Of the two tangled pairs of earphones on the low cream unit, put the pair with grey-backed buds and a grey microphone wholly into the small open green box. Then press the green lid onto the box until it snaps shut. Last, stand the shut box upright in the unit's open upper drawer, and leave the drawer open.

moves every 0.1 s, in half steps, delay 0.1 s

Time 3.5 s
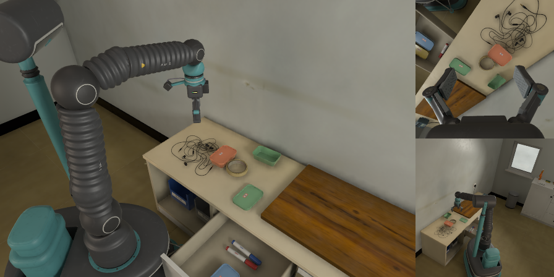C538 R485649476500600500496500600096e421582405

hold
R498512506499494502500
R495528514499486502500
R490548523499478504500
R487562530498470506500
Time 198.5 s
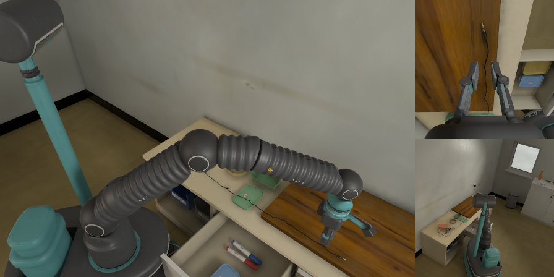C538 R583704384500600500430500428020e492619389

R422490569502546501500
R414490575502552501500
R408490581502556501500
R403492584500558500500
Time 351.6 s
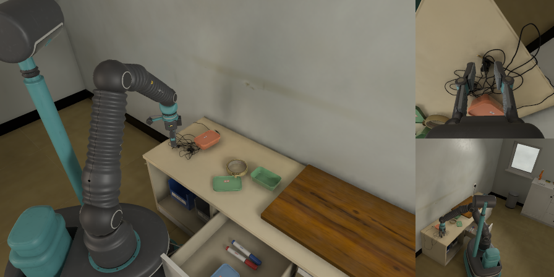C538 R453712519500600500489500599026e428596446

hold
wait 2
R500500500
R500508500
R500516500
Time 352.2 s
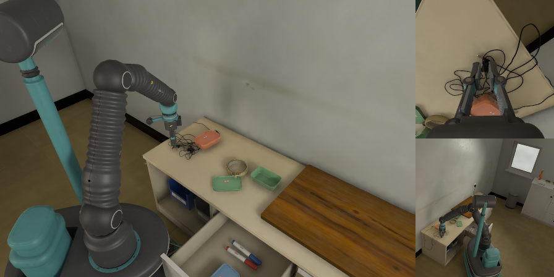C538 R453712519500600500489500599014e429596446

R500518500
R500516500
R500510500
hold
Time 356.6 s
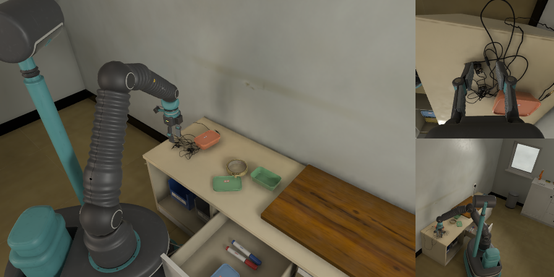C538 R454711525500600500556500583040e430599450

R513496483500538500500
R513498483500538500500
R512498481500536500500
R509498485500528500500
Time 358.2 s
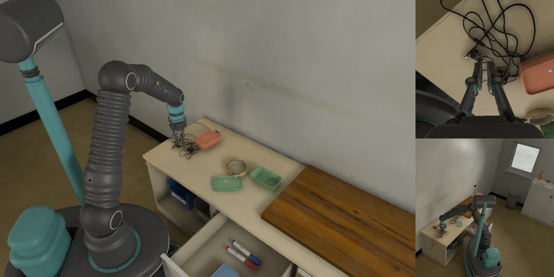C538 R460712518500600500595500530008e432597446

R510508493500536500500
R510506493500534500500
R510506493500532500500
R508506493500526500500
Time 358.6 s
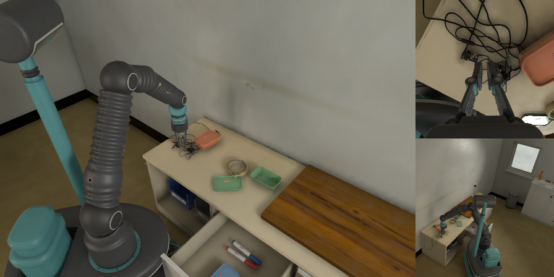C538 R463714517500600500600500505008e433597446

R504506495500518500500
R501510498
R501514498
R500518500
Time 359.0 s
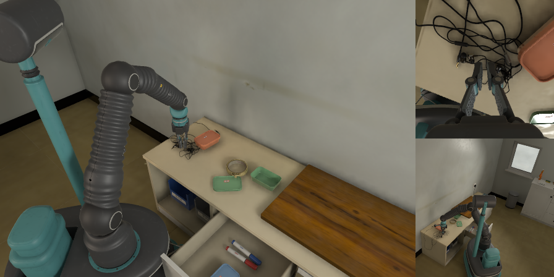C538 R463716516500600500600500494008e434597446

R500516500
R500510500
hold
hold
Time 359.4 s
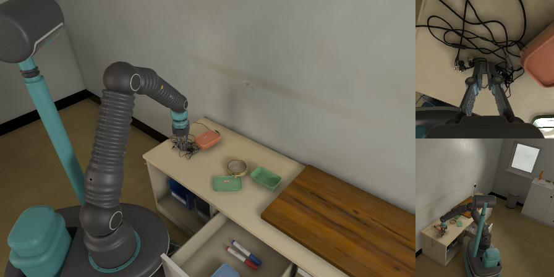C538 R463718516500600500600500495008e435598448

R500502500500502500495
hold
hold
hold
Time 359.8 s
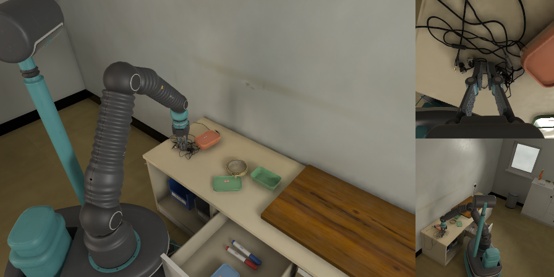C538 R463718516500600500600500494006e435598448

R500500500
hold
hold
hold
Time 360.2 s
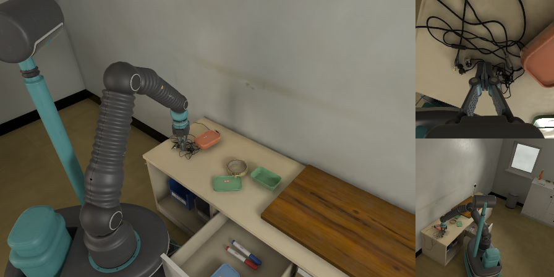C538 R463719516500600500600500494000e435599448

hold
hold
hold
hold
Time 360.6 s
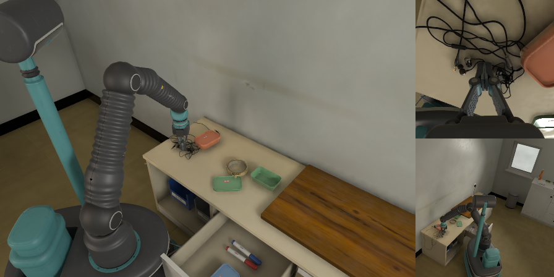C538 R464719516500600500600500494000e435599448

hold
hold
hold
hold
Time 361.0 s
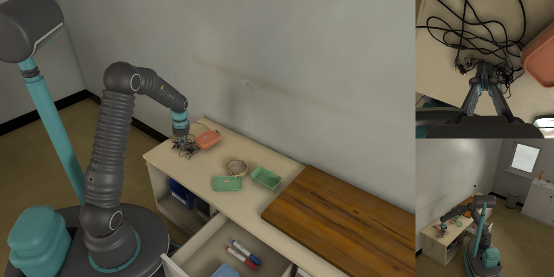C538 R463719516500600500600500494000e435599448

hold
hold
hold
hold
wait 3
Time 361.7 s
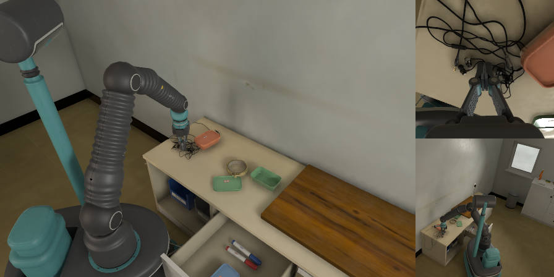C538 R463719516500600500600500494000e435599448

hold
hold
hold
hold
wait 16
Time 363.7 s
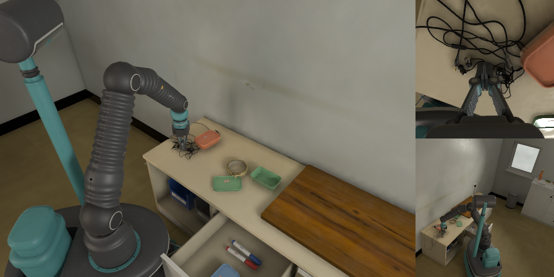C538 R463719516500600500600500494000e435599448

hold
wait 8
R501484496
R500470490500498500500
R500470487500492500500
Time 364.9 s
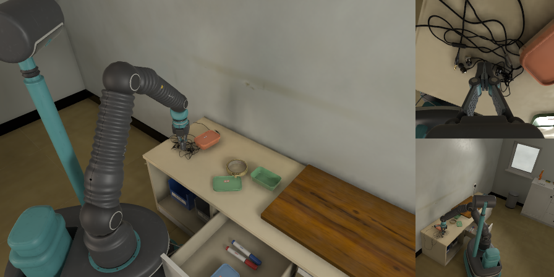C538 R464716515500600500600500494000e434598447

R499482489500486500500
R498488486500480500500
R497490480500474500500
R499492479500468500500
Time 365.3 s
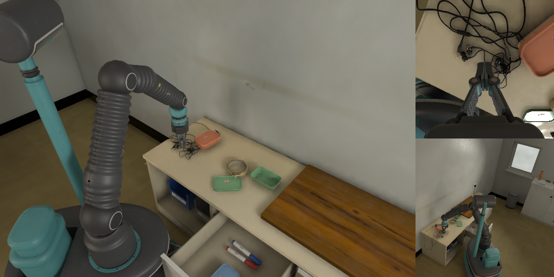C538 R463713512500600500600500505000e433595443

R499492479500466500500
R499492479498468499500
R497492480500472500500
R498494486500478500500
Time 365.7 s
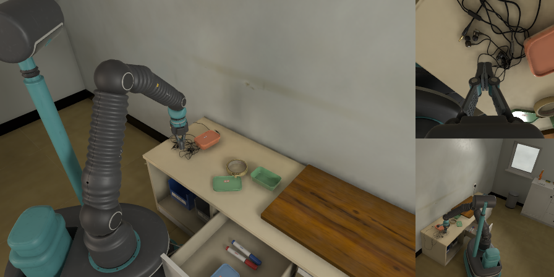C538 R463711508500600500596500529000e432593439

R499496489500484500500
R499496494500490500500
R500498497
hold
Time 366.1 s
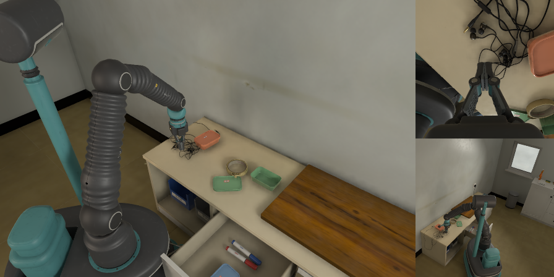C538 R463710506500600500592500539000e431592437

hold
R501504508500508500509
R501508516500518500500
R502512524500526500500
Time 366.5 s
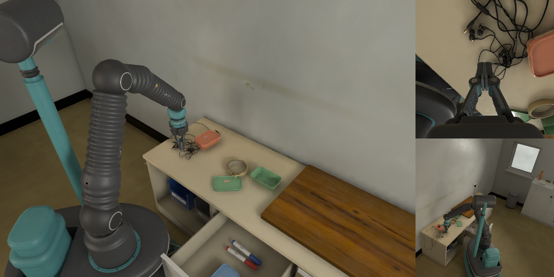C538 R463711507500600500594500535000e431592438

R502514527500530500500
R502516530500532500500
R502514530500530500500
R502510524500524500500
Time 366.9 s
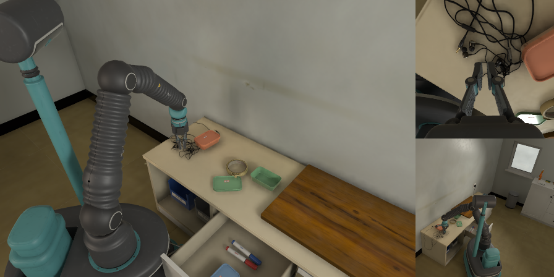C538 R463714513500600500599500514008e433595443

R501508516500518500500
hold
R500500503
hold
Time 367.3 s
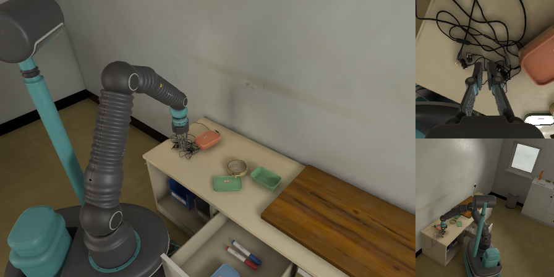C538 R463715516500600500600500503008e434597446

R500500500
R500508500
R500516500500502500500
R498520499
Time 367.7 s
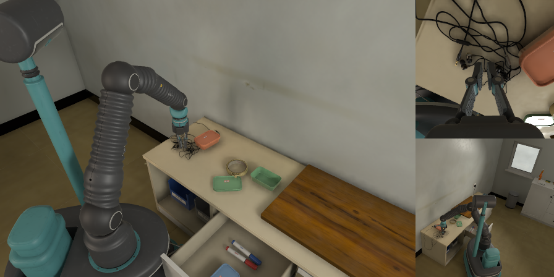C538 R463716516500600500600500503008e434598446

R498518499
R500510500
hold
R500504500500500500495
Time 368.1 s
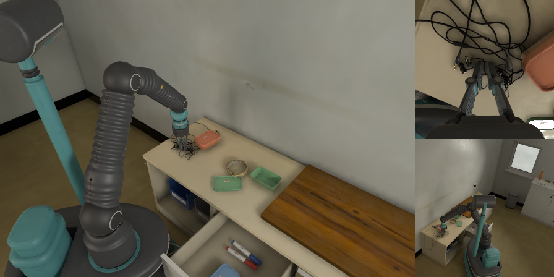C538 R463719516500600500600500502008e434599448

hold
hold
hold
hold
hold
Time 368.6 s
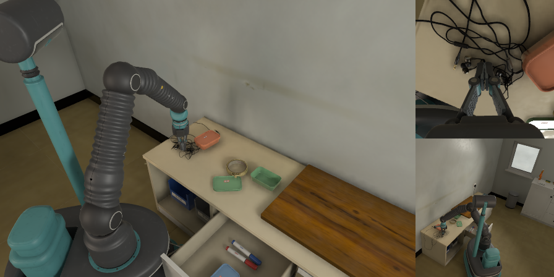C538 R463719516500600500600500502000e434599448

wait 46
R501486496
R500470493500498500500
R500468490500492500500
R499478489500486500500
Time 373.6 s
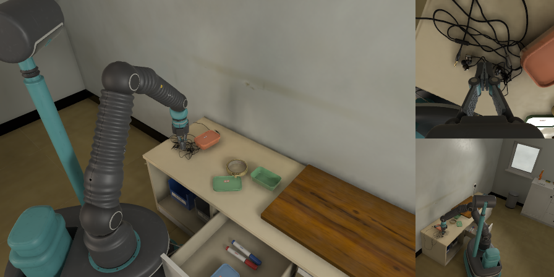C538 R463716515500600500600500503000e434597446

R498484483500478500500
R497488478500470500500
R497490478500466500500
R499490479500468500500
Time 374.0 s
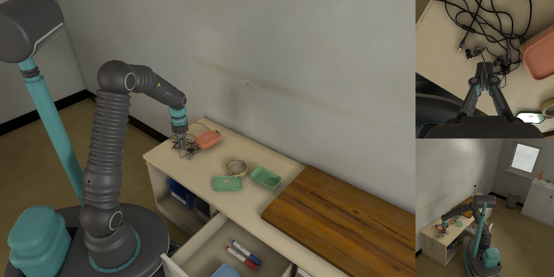C538 R463712512500600500598500518000e432595442

R499492482500474500500
R500492487500482500500
R499496494500490500500
hold
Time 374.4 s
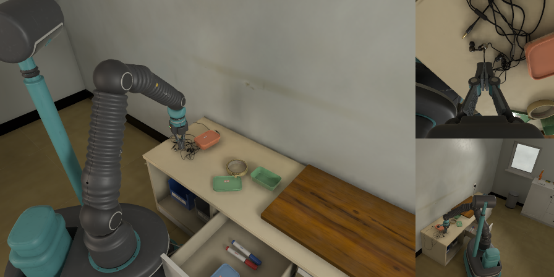C538 R463710508500600500593500537000e431593438

hold
hold
hold
hold
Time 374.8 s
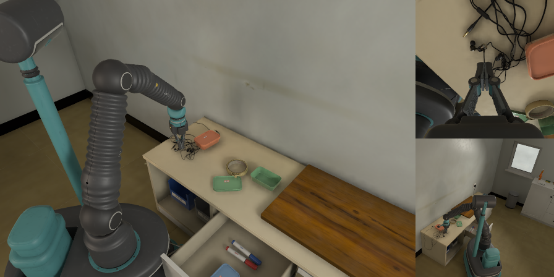C538 R462710508500600500592500538000e431593438

hold
hold
hold
hold
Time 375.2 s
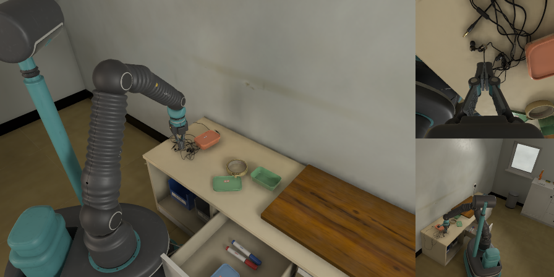C538 R462710508500600500592500538000e431593438

R508490496500490500500
R515480494500480500500
R522470491500472500500
R525466491500466500500
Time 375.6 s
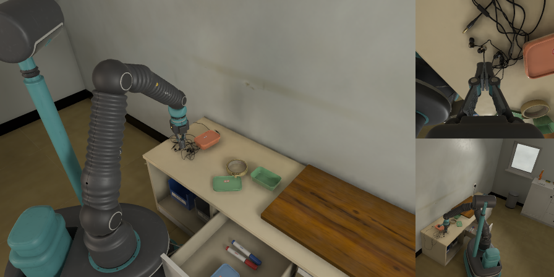C538 R464708507500600500589500545000e432592437

R530466490500462500500
R531472489500462500500
R531480489498462499500
R533484490498462499500
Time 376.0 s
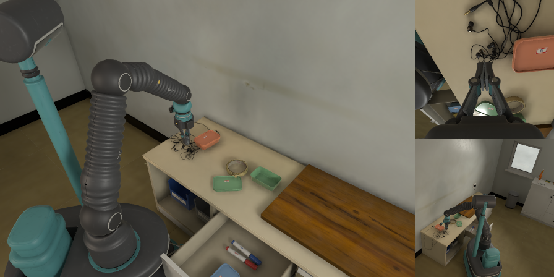C538 R470702505500600500575500566000e432591433

R535486491500464500500
R533488490500466500500
R526490492500472500500
R519492495500480500500
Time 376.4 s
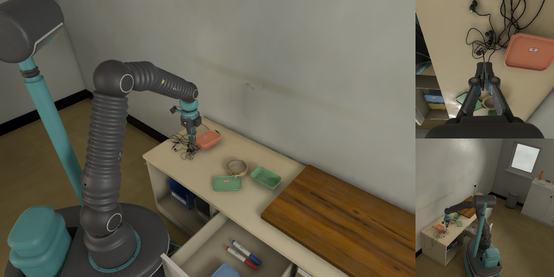C538 R477699503500600500555500584000e434591432

R511496496500488500500
hold
R500500500
hold
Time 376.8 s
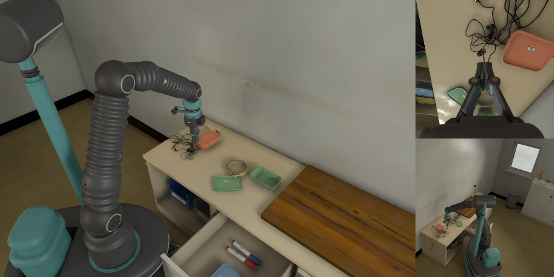C538 R480698502500600500546500589000e435591432

hold
hold
hold
hold
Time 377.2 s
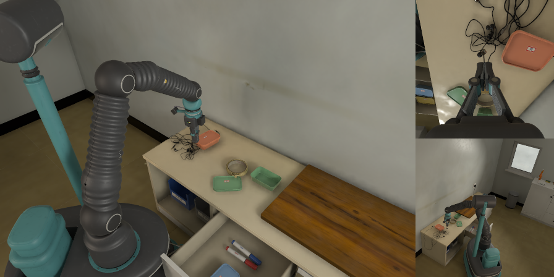C538 R480698502500600500546500589000e435591432

R510498497500482500500
R519496495500464500500
R526494492500450500500
R529492492500442500500
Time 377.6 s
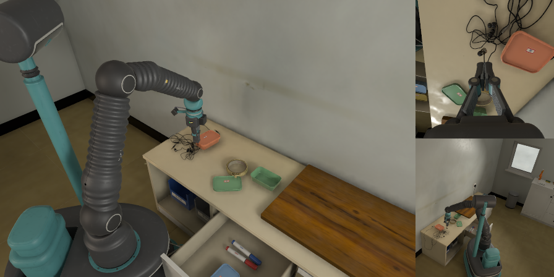C538 R481697502500600500534500594000e436591432

R533490490500434500500
R536490490500430500500
R536490490500426500500
R536490490500426500500
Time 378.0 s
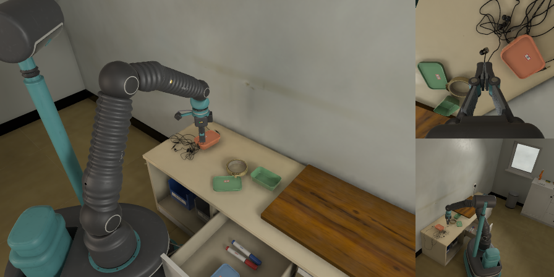C538 R488695500500600500489500599000e439591431

R535490491500432500500
R532492492498438499500
R526492492500446497500
R520494493500454500500
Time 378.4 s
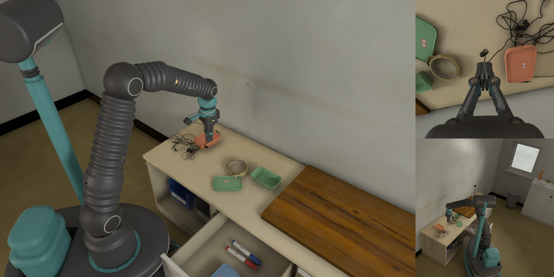C538 R495694498500600500442500582000e441592431

R514496495500472500500
hold
hold
hold
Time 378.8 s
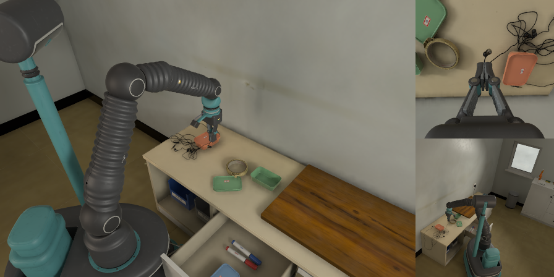C538 R498693497500600500426500567000e442592431

hold
hold
hold
hold
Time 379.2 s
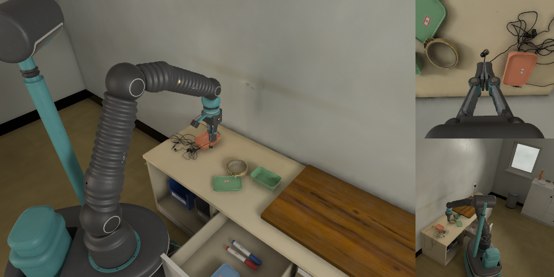C538 R498693497500600500426500567000e442592431

hold
R490490497500518500500
R478480496500538500500
R469470494500552500500
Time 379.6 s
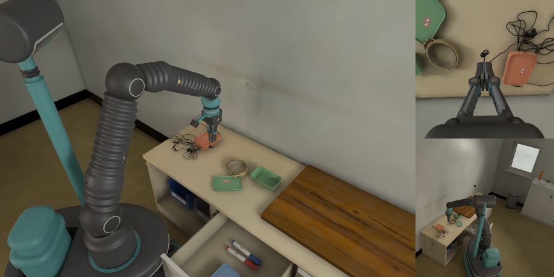C538 R498692497500600500429500571000e442592430

R465468490500558500500
R460464490500566500500
R460462490500570500500
R460462490500568500500
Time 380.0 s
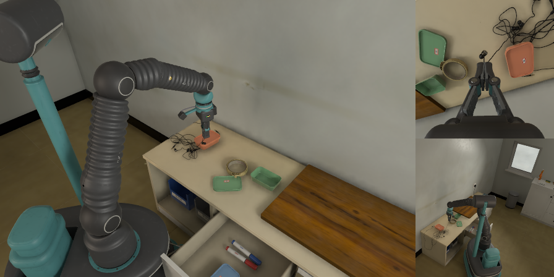C538 R490685495500600500464500593000e436589425

R463464489502564501500
R469470491502556501500
R475476493499546502500
R484486498499526502500
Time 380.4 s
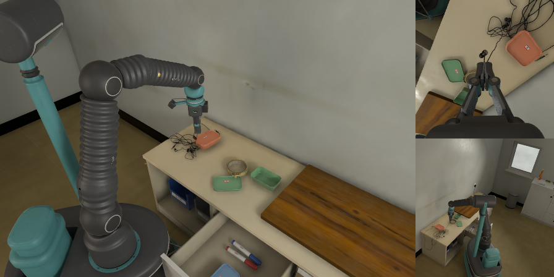C538 R483678493500600501510499600000e430586420

hold
hold
hold
hold
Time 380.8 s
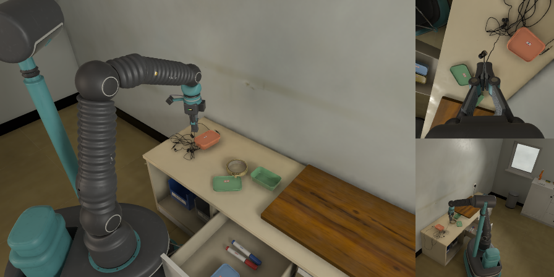C538 R481676493500600500521500598000e429585419

hold
hold
hold
hold
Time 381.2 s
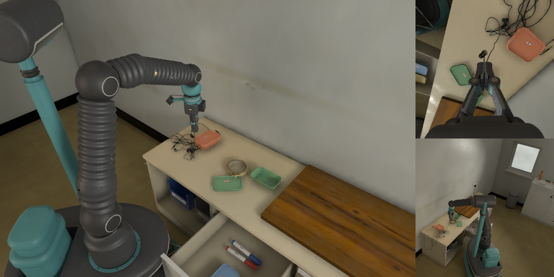C538 R481676493500600500521500598000e429585419

hold
hold
R482496497500492500500
R465490493500484500500
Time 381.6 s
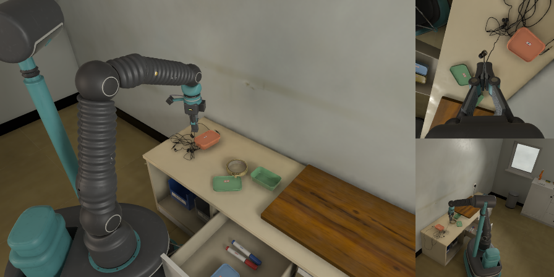C538 R481676493500600500521500598000e429585419

R453484492500476500500
R446484491500472500500
R437482490500470500500
R432480490500468500500
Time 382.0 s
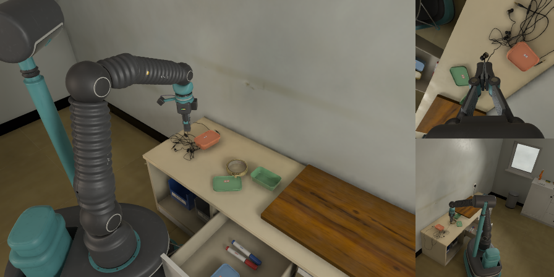C538 R472674491500600500506500600000e424583414

R432480490500466500500
R433480489500466500500
R437482490499468502500
R443484492499470502500
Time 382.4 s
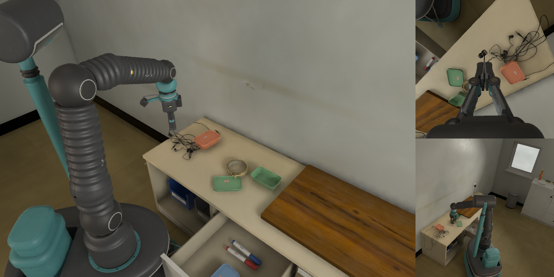C538 R458670489501600500482500598000e418582406

R450486492500474503500
R459488494502480501500
R475492496500488500500
hold
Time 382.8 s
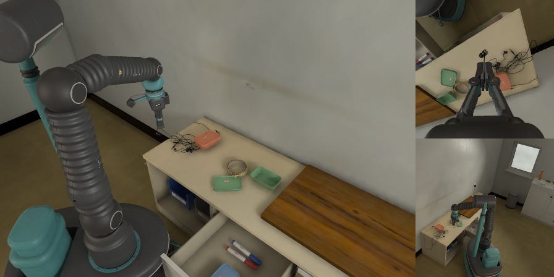C538 R447667488500600500463500593000e414581401

hold
hold
hold
hold
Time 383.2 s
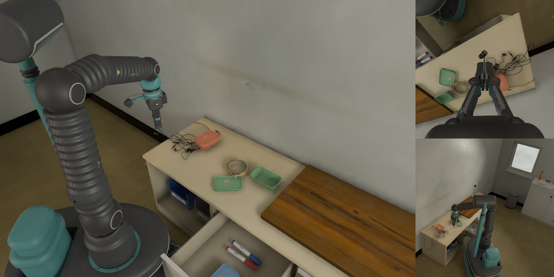C538 R446666488500600500461500592000e414581401

hold
hold
R519498485500486500500
R538498466500470500500
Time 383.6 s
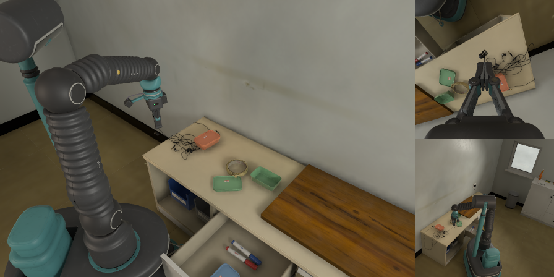C538 R446666488500600500461500592000e414581401

R553500455500462500500
R557506453500458500500
R562516449500454500500
R567524446500448500500
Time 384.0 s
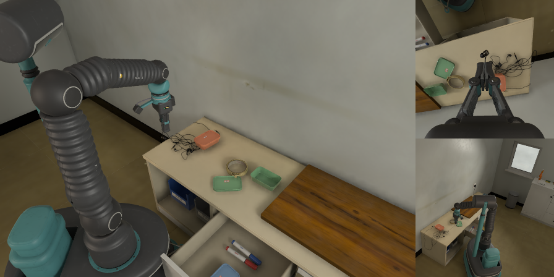C538 R456667479500600500439500580000e413581397

R569536442498444499500
R571548444498440499500
R573562445498436499500
R570574448498434499500
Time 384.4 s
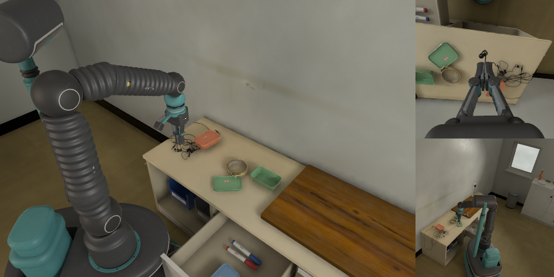C538 R470674468499600500413499550000e414581397

R563582455500436497500
R554584463500438497500
R545586471500442497500
R537586478498446499500
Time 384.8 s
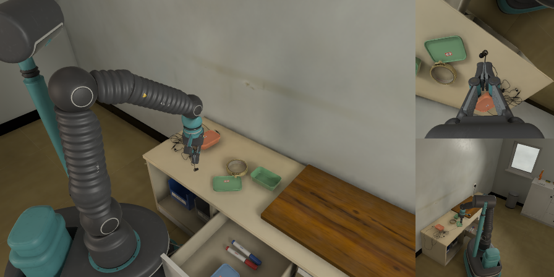C538 R483690458500600500400500506000e422582403

R527582485500450500500
R518576493500454500500
R511568499501458498500
R507560500500464497512
